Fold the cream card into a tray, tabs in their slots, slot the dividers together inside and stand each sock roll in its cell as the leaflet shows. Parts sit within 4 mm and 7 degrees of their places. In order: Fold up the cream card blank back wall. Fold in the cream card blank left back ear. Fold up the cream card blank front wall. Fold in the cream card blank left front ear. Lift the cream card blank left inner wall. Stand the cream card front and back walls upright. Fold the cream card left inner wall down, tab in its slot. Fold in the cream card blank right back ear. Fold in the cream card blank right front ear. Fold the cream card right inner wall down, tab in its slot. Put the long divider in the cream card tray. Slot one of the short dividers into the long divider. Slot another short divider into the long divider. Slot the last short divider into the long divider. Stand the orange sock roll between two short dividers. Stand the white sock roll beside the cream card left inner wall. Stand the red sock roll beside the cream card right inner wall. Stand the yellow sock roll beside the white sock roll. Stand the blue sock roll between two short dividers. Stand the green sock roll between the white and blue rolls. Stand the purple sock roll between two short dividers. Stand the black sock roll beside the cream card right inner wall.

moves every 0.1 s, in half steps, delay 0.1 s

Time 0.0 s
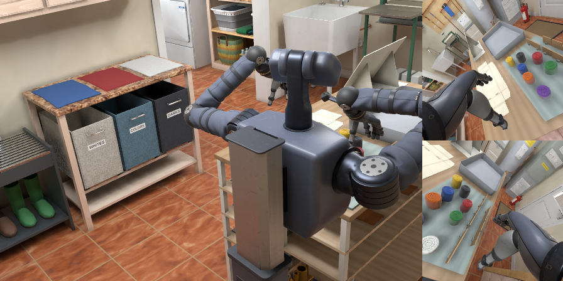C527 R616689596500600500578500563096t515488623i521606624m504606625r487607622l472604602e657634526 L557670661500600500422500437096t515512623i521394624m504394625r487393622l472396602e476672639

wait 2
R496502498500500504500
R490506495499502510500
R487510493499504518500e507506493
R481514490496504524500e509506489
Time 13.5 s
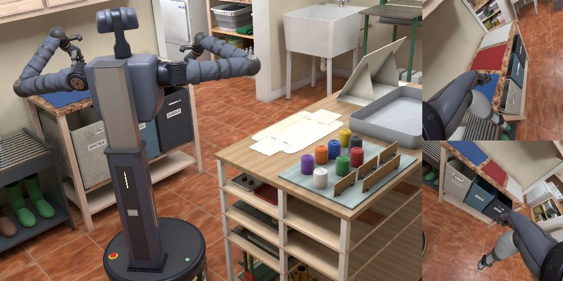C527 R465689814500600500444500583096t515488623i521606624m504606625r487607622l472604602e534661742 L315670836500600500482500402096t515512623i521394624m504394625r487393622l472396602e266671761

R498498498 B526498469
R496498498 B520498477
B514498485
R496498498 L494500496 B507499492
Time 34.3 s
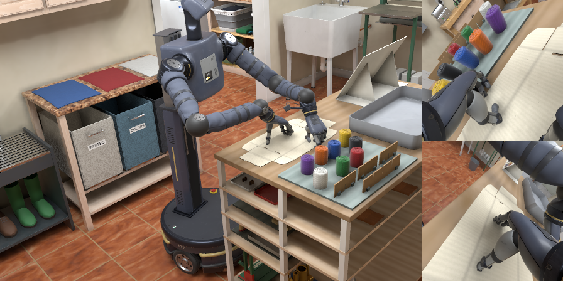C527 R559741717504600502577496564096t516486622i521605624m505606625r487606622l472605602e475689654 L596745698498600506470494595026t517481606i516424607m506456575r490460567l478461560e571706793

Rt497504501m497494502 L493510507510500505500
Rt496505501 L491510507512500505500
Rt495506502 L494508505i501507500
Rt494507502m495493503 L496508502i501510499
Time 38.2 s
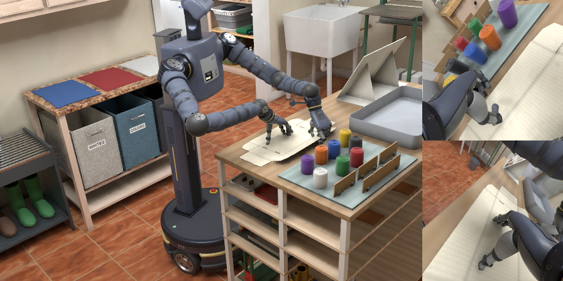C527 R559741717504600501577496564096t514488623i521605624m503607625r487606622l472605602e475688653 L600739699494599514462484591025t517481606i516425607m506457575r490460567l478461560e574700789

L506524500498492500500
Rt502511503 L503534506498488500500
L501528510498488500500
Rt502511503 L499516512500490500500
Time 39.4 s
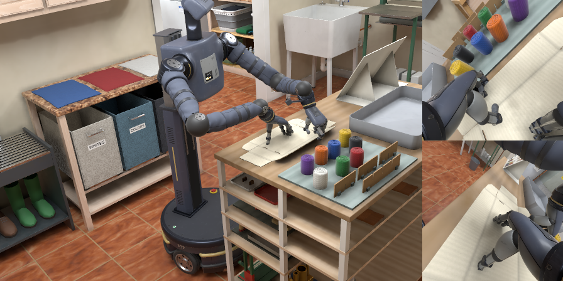C527 R559741717504600501577497564096t515487623i521605624m504607625r487606622l472605602e476688653 L598739708493599512447486584028t517481606i516421609m506456574r490460567l478461560e574706799

Rm499486503 L497476534
L493482538498498500500i501507497
L489488539i501508497
Rt502513503 L487496541498500500500i501509497
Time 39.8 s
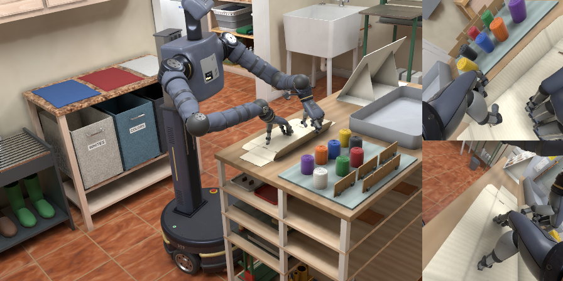C527 R559741717503600501577497564096t515487623i521605624m505607625r487606622l472605602e476688653 L596733714493599511447487584028t517481606i516420608m506457573r490460567l478461560e575706804

Rm499485503 L489504541496500500500i501510497m500500501
L487510539494500498500i501509498
L487516533494500498500i501509498
L490518527496500498500e494508544
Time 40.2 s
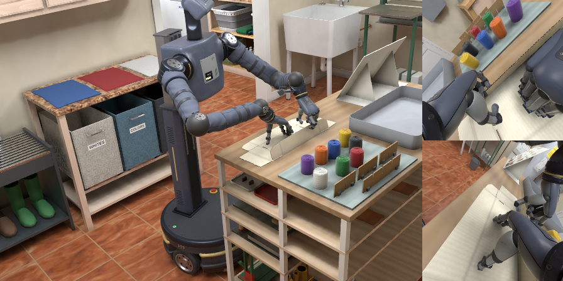C527 R559741717504600501577497564096t515487623i521605624m504607625r487606622l472605602e476688653 L593733723496600507447492584026t517481606i516424607m506457574r490460567l478461560e574708814

L494520520496500498500
Rt503514504 L497518514
Rt503513504m499484504 L497514508i500504500
Rt503512503 L506510504500500500500
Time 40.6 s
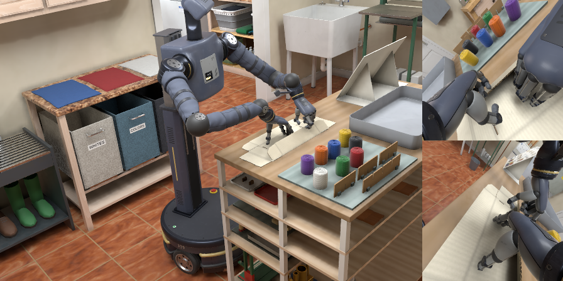C527 R559741717504600501577497564096t515487623i521605624m504607625r487606622l472605602e476688653 L591736727497600504446495584024t517481606i517427606m506457574r490460567l478461560e573710821

L514506501498502500500i500503500
Rm498484503 L528500500494502498500i500502501
L546498500490504495500
L560500501487504493500i500500501
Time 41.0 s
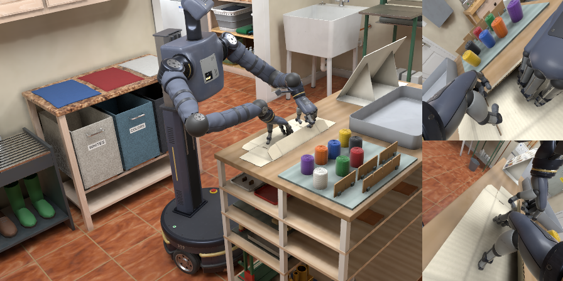C527 R559741717505600502577495564096t515489622i521605624m504607625r487606622l472605602e475688653 L594735727499600500447500585024t517481606i517428607m506457574r490460567l478461560e573710823

L572504504485504491500i500500501
Rm499484503 L580508507483506491500i500499500
L583514513483506491500i499499500
L581522517483506491500i499499500
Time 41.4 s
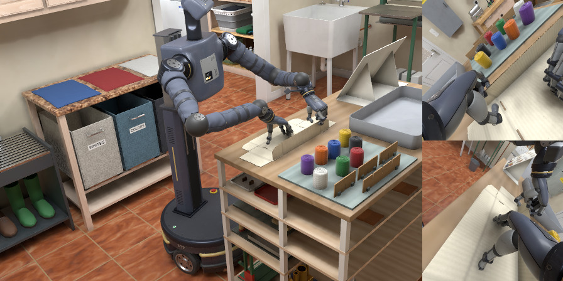C527 R559741717505600502577495564096t515489622i521605624m503607625r487606622l472605602e475688653 L608734728506599489451513586024t517481606i517427608m506457574r490460567l478461560e573708828

Rt503510504 L569522518483506491500
Rt503508503 L550518522485504493500i500499500
Rt503506502 L520512530
Rt505504501m500484502 L489504533
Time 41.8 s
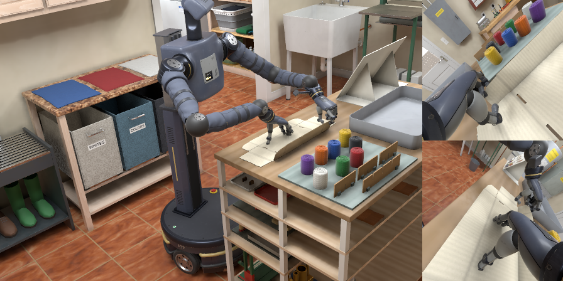C527 R559741717505600501577495564096t515487622i521605624m504606625r487606622l472605602e475688653 L620737732511597477455525586025t517481606i516425608m506457574r490460567l478461560e573708835

Rt503505501 L471498530
Rt502505501 L462496523
Rt504506502 L455494506500500500500i500501499
Rt502507502 L455492490
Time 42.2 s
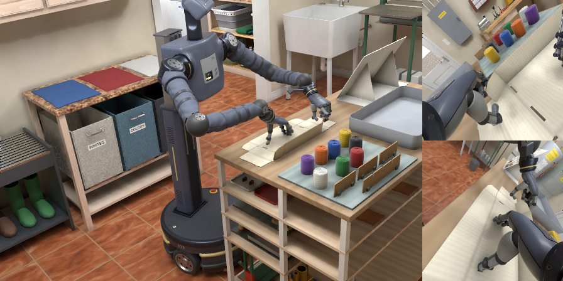C527 R559741717505600501577495564096t515485621i521605624m504605625r487606622l472605602e475688653 L613736739511597477455526586026t517481606i516424608m506457574r490460567l478461560e570707843

Rt504508503m499486503 L456492470
Rt502509503 L464494455
Rt505509503 L472500444
Rt504510503 L483508442
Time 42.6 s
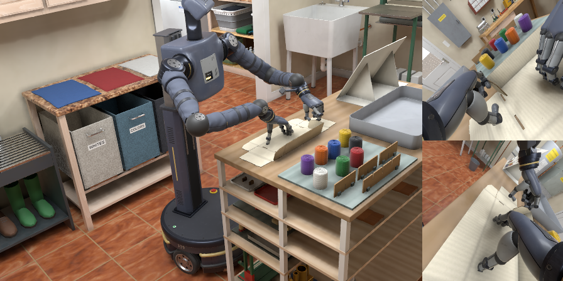C527 R559741717505600501577496564096t514486622i521605624m504605625r487606622l472605602e475688653 L604734733512596476455527585025t517481606i516425607m506457574r490460567l478461560e568710841

Rt505510503 L494514449
Rt506510503 L503516458i500501500
Rt504510503 L506514470
L505510482
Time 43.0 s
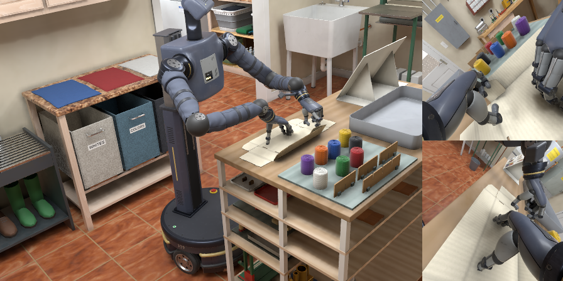C527 R559741717504600501576496564096t515486622i521605624m504606625r487606622l472605602e476688653 L602736724511597476455526586025t517481606i516425607m506457574r490460567l478461560e568714832

Rt504511503m500486503 L500502500
L495492514
Rt504512503 L492478521
L490474519i500499501
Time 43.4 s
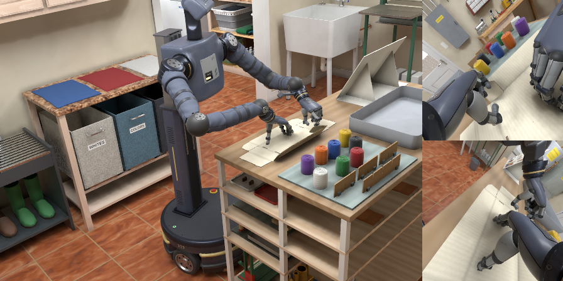C527 R559741717504600501577496564096t516486622i521605624m504606625r487606622l472605602e476688653 L600734725512596476455526586025t517481606i516426607m506457574r490460567l478461560e568714832

L495486512
Li500499500
Rt504512503
Rm499485504
Rt503510503
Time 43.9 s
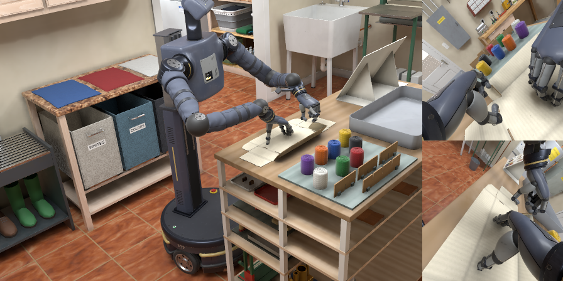C527 R559741717504600501577496564096t516487622i521605624m505607625r487606622l472605602e476688653 L599731728512596476455526586025t517481606i516425607m506457574r490460567l478461560e568712835

R489548487t503507502i500502499m499487503r500502499l500501499 L496502500504502502500
R489540485499500508500t503506501 L477498506508504503500
R489530483497498508500t503505501m499487502 L461496513510508505500
R489518483t503504501 L453496514510508505500
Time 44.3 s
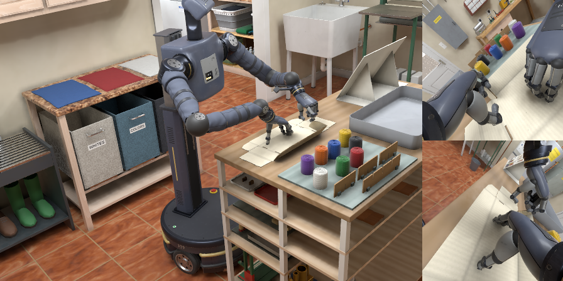C527 R559741716503600501576497565096t517488623i521604625m504608626r487608621l472603603e475688653 L595730729510597479457523587026t517481606i516425607m506457574r490460567l478461560e568712836

R491504487m498486502 L447498514512508505500
R493490491m499486501 L441498511512508505500
R499480490500502504500t500499500 L437500509510508505500
R511474485t497496499m500501499 L435506507508508505500
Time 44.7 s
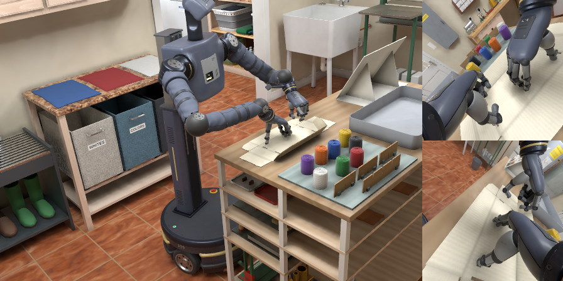C527 R557739714501600500576499565093t519491624i521603625m503596627r487608621l473602603e474687652 L583729732506599486462515591026t517481606i516425607m506457574r490460567l478461560e569712837

R524478476t496495499m501511498 L435512505506506502500
R533490469m501512498 L436514503504506502500
R533504465 L436514499504506502500
R527516470m500504499 L436516499504506502500
